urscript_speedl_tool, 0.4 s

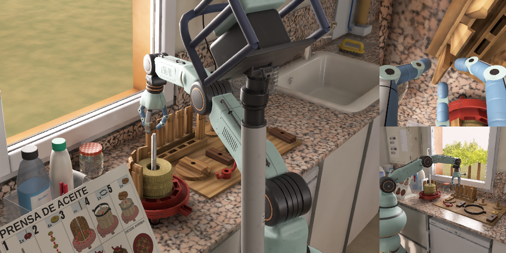R -107 919 1805, -8 99 7, 73 11 -67, 40, tips 0 -28 147, 24 14 147, -24 14 146. Base. Camera 1060, 2 45 89, 100 -4 0

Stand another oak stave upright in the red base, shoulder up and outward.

speedl(in_tool([0.000, 0.000, 0.000, 0.00, 0.00, 0.00]), a=5)
rq_move(209)
set_thumb([0.000, 0.026, 0.000])
set_index([-0.014, -0.009, 0.000])
set_middle([0.016, -0.009, 0.000])
set_base([0.000, 0.000, 0.000])
